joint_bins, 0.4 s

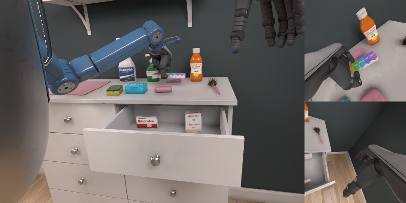R joints 99 25 -91 115 -118 89 -90, 674 36 410, 0 0 -100, 100 0 0, 136, tips 21 -15 175, 30 148 177, 6 149 178, -18 150 173, -40 147 146. L joints 27 47 -11 95 18 -87 51, 778 611 219, 5 4 -100, -71 -70 -7, 17, tips 24 -39 154, 25 -91 156, 9 -62 91, -14 -59 80, -31 -59 73. Torso joints 421. Camera 167 -298 454, 46 83 -32, 86 -51 -7

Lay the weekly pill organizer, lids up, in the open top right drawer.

128 128 128 128 128 128 128 255 128 128 128 128 128 128 128 128 128 128 128 128 128 128 128 107 130 135 176 126 98 146 5 128 128 128 128 128 128 128 127 127 128 127 127 128 128 128 128
